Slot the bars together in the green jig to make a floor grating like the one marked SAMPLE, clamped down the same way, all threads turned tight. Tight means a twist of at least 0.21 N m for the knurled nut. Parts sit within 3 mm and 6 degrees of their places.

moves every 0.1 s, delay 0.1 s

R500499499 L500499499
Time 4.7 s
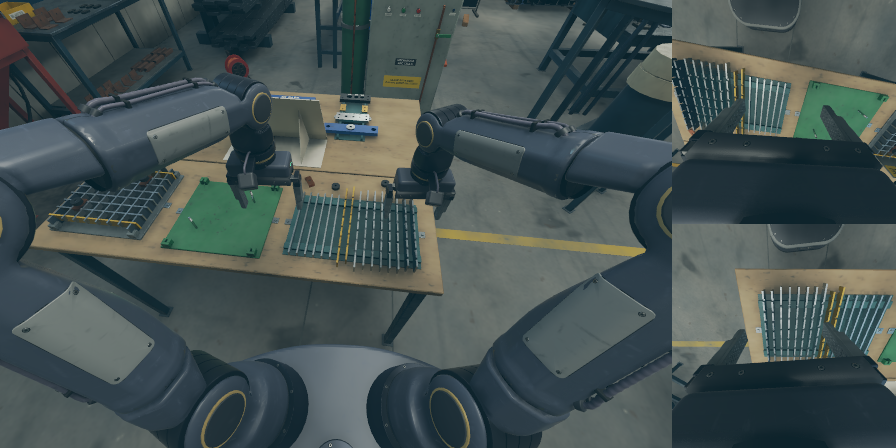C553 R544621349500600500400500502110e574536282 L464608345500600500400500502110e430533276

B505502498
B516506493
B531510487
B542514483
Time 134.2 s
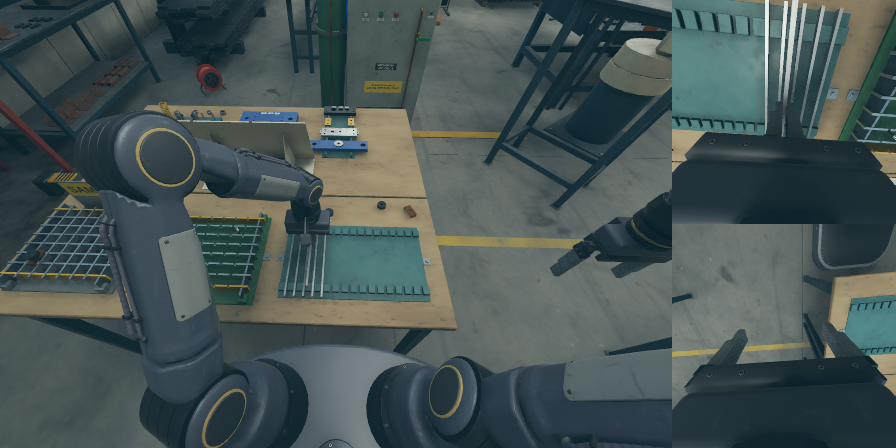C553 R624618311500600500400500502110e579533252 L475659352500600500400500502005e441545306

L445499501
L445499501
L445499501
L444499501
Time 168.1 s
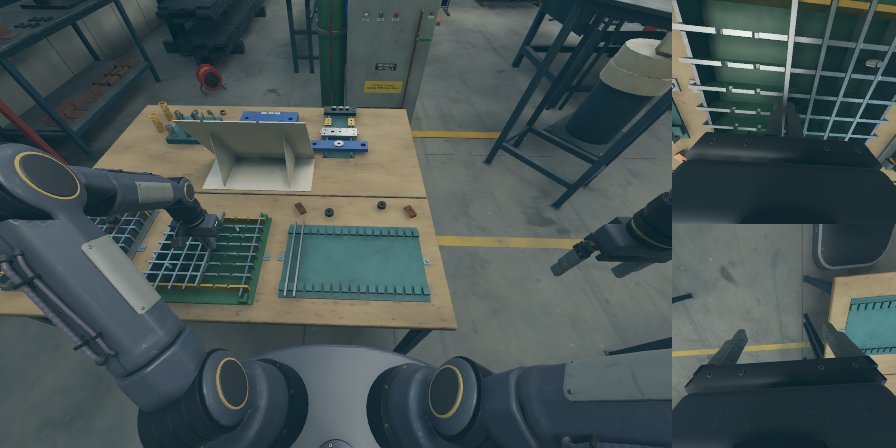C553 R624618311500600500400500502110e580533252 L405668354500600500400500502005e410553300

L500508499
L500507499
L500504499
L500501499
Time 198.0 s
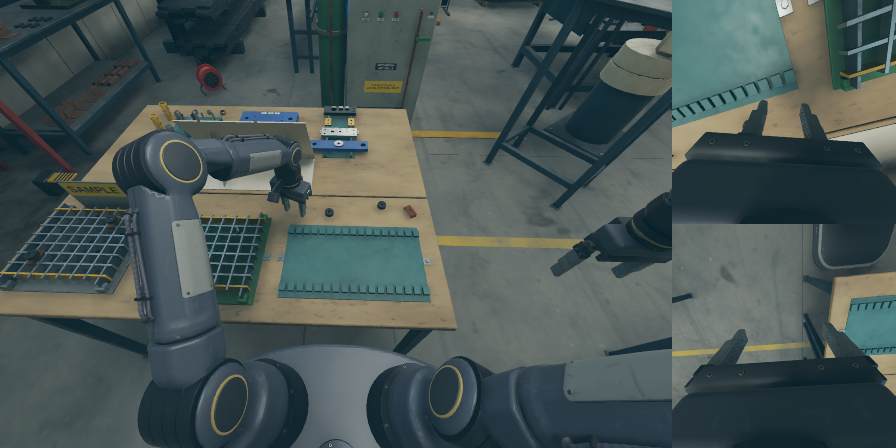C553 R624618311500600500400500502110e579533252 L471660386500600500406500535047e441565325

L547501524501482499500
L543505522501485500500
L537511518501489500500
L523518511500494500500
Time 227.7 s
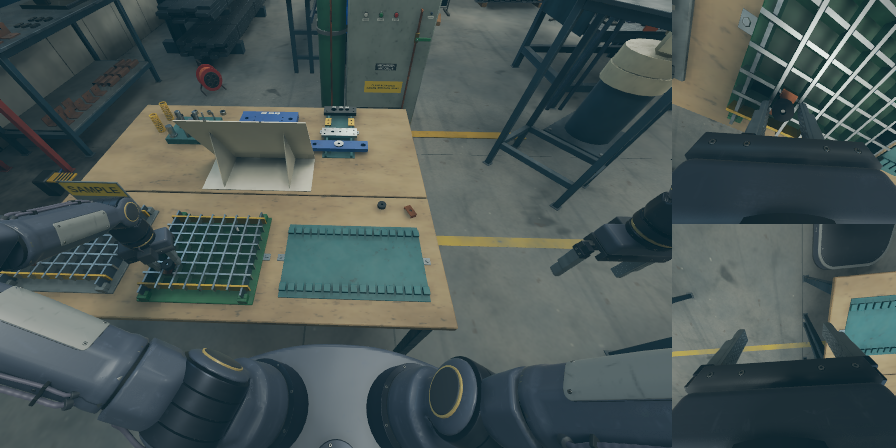C553 R624618311500600500400500502110e580533252 L380666338500600500592500540041e388559276

L500499499500468500500
L501499499500452500500
L501500499500447500500
L500500499500448500500
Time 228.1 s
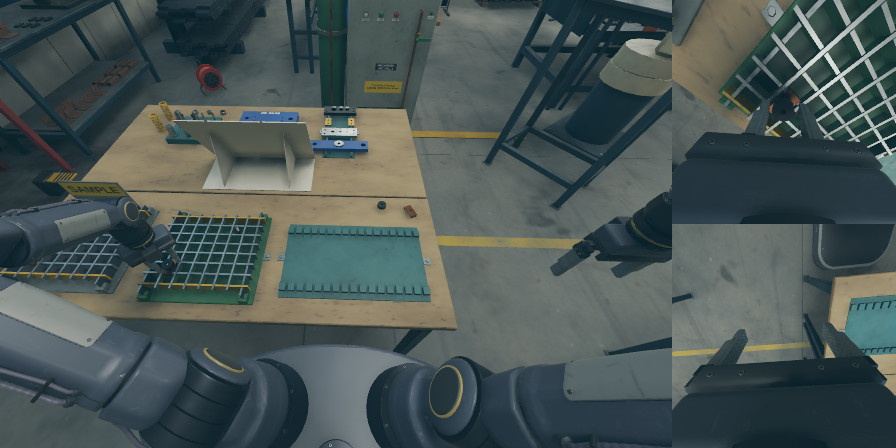C553 R624618311500600500400500502110e580533252 L380666338500600500561500579041e391557279

L500499499500447500500
L500498499500448500500
L500499499500447500500e506496504
L500499499500447500500
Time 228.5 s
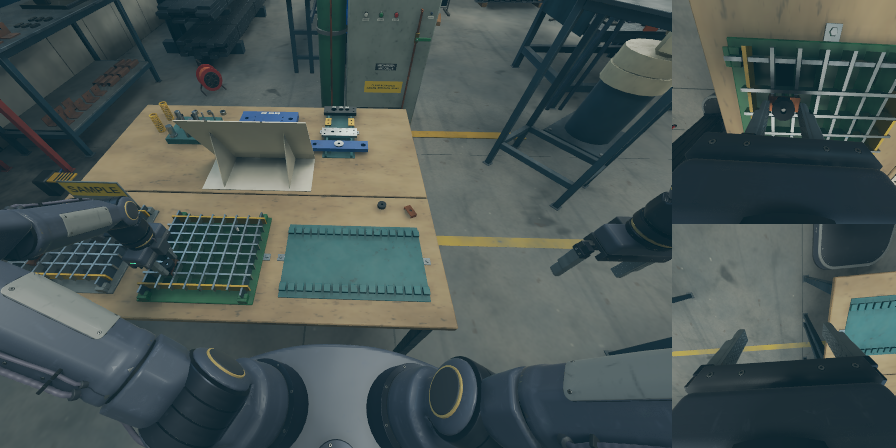C553 R624618311500600500400500502110e580533252 L380666338501600500497500600041e394555281

L500500499500448500500
L500499499500447500500
L500499499500447500500
L501499499500448500500
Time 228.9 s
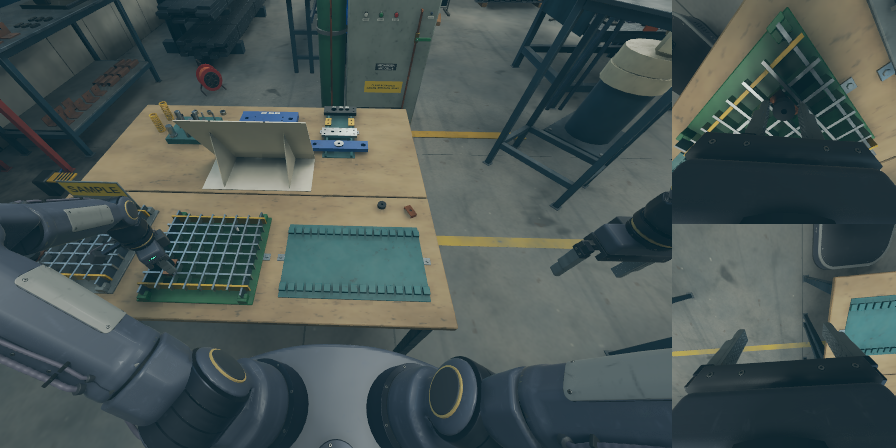C553 R624618311500600500400500502110e580533252 L380666338500600500420500561041e398553284

L501499499500447500500
L500499499500447500500
L500500499500449500500
L500500499500448500500
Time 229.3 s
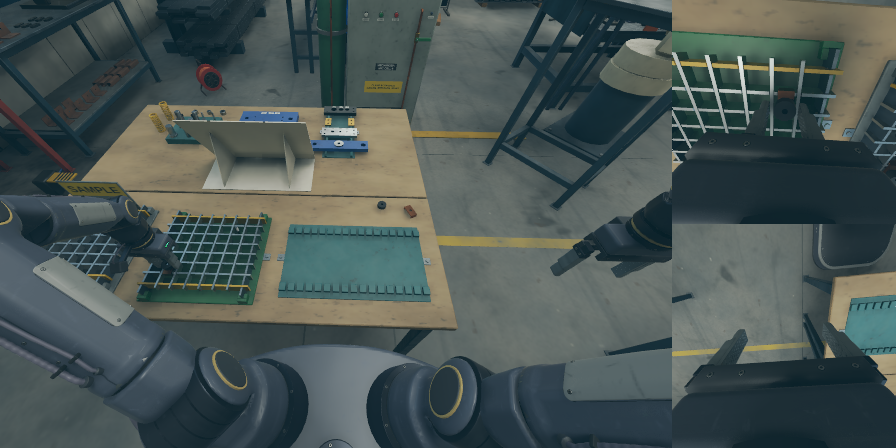C553 R624618311500600500400500502110e580533252 L380666338500600500400500496041e401551287

L500499499500448500500
L500499499500447500500
L500499499500447500500
L500500499500448500500e506499506
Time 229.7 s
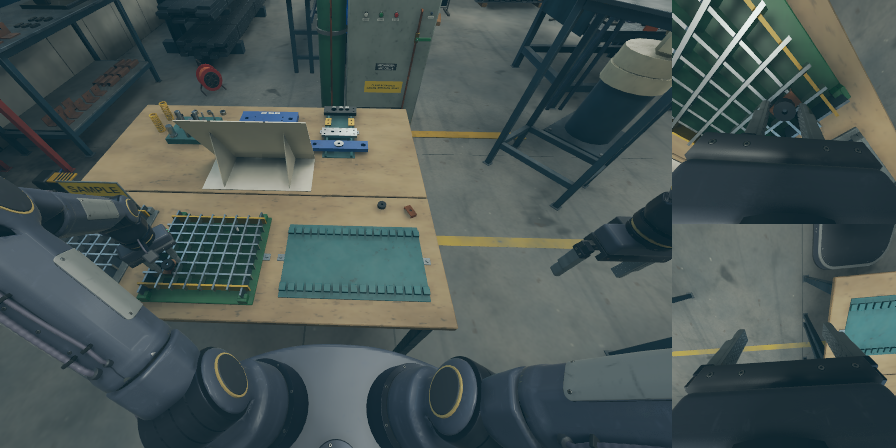C553 R624618311500600500400500502110e580533252 L380666338500600500432500426041e405550290

L500499499500447500500
L500499499500447499500
L501499500500448500500
L500500499500447500500
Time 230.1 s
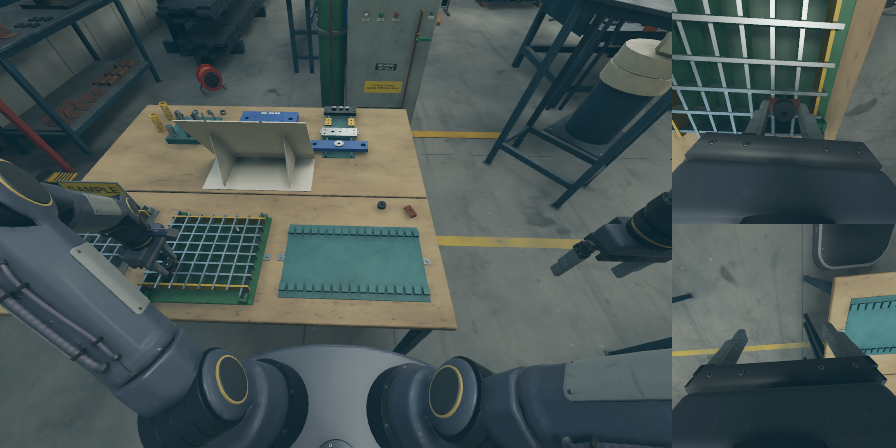C553 R624618311500600500400500502110e580533252 L380666338500600500514500401041e410549294

L500500499500449500500
L500499499500448500500
L500499499500447500500
L500499499500460500500
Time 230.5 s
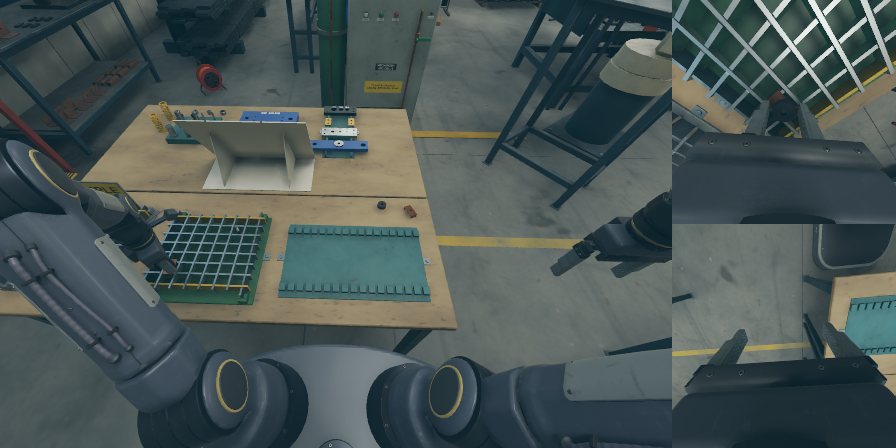C553 R624618311500600500400500502110e580533252 L380666338500600500579500439041e415549299

L500500499500480500500
hold
hold
L500499499500500500460
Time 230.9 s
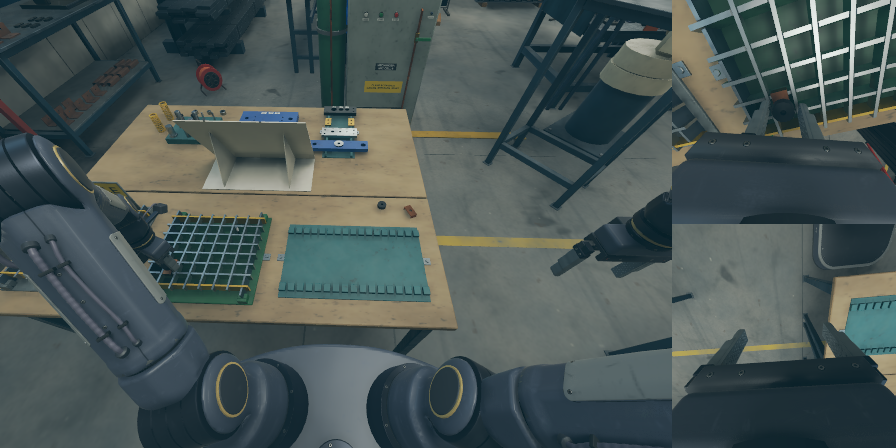C553 R624618311500600500400500502110e580533252 L380666338500600500593500463041e416549300

hold
hold
hold
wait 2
L501499499500512500500
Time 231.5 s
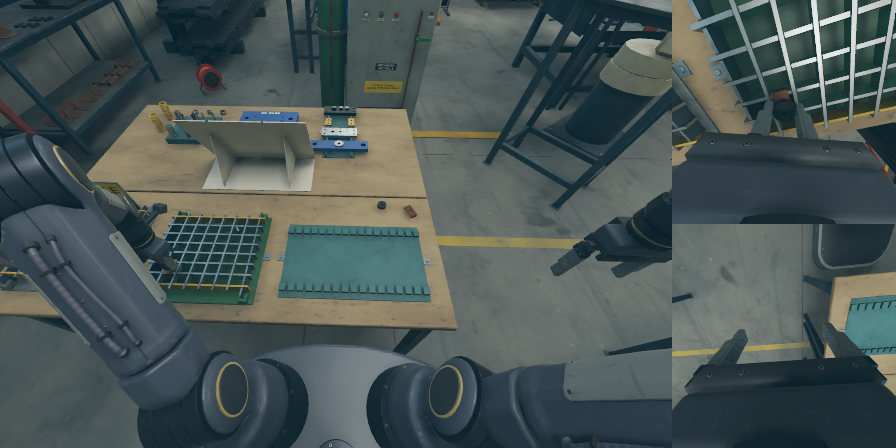C553 R624618311500600500400500502110e580533252 L380666338500600500593500463031e416549300

L501499499500533500500
L501499499500548500500
L501499499501552500500
L501499499501553500500
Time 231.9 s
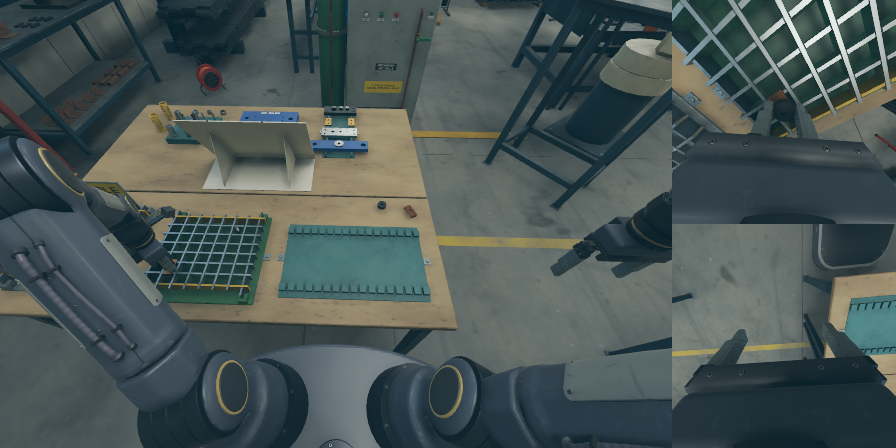C553 R624618311500600500400500502110e580533252 L380666338500600500564500423031e413549297

L501499499501554500500
L501499500501552500500
L501499500501552500500
L501499500501552500500
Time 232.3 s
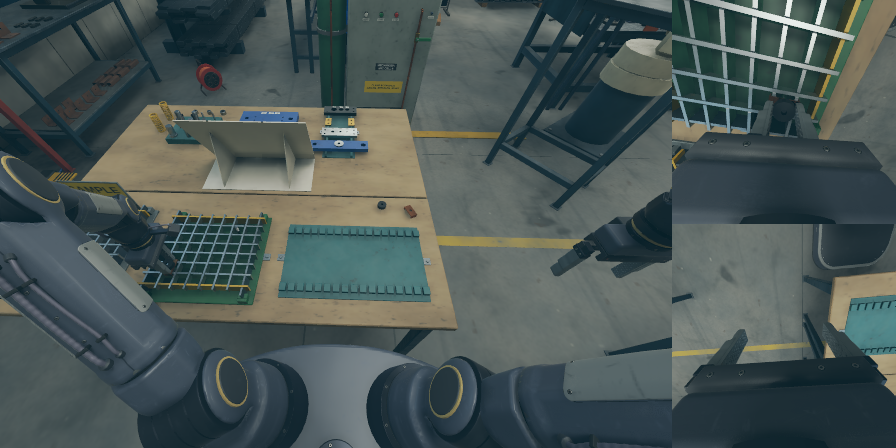C553 R624618311500600500400500502110e580533252 L380666338500600500491500400031e408549293

L501499500501554500500
L501499500501553500500e487503489
L501499500501553500500
L501499500501553500500
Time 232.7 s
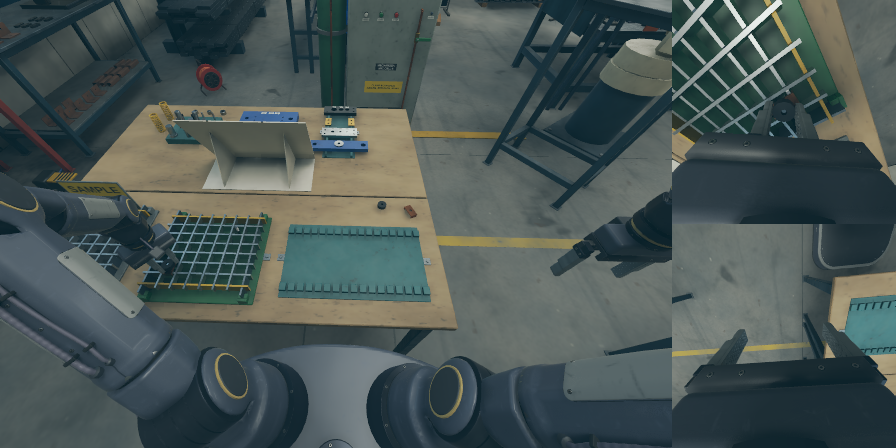C553 R624618311500600500400500502110e580533252 L380666338500600500429500429031e405550290

L501499500501552500500
L501499500500552500500
L501499500500553499500
L501499500500553499500
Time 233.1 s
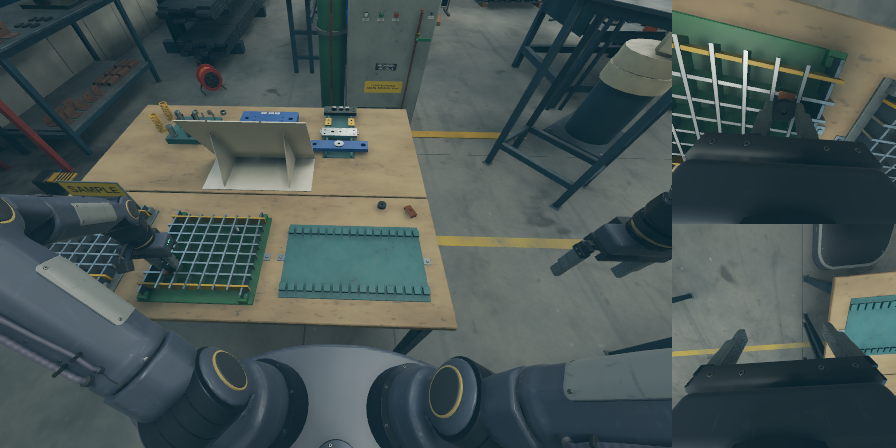C553 R624618311500600500400500502110e580533252 L380666338500600500401500510031e400552286

L501499500501552499500
L501499500501553499500
L502499500500553500500
L502499500500552500500
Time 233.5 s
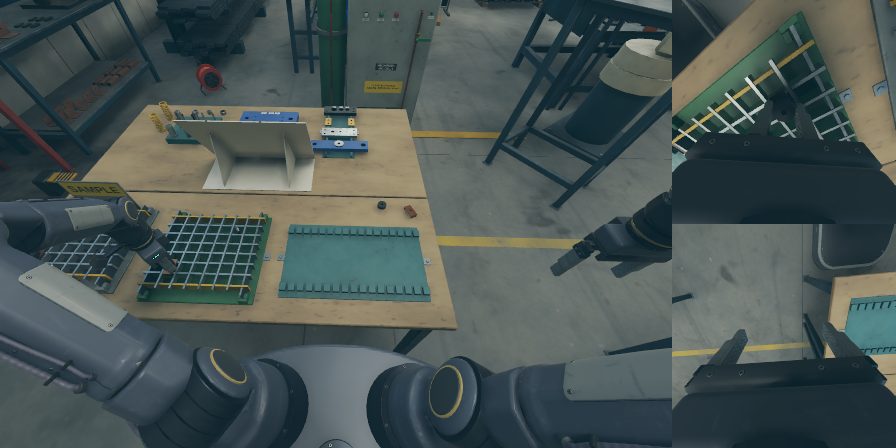C553 R624618311500600500400500502110e580533252 L380666338500600500437500577031e396554283

L502499500500553499500
L502499500500552499500
L502499500500552499500e489508491
L502499500500552499500
